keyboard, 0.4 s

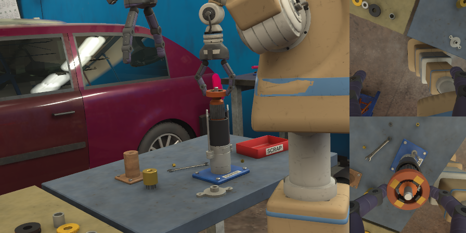R 115 195 1342, 0 100 0, 91 0 -41, 55, tips 0 -36 146, 0 36 146. L -66 44 930, 0 100 0, 43 0 90, 126, tips 0 75 146, 0 -74 147. Base. Camera 470, -1 19 98, 100 7 0

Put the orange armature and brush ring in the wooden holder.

R> d1 f37 s1 x14
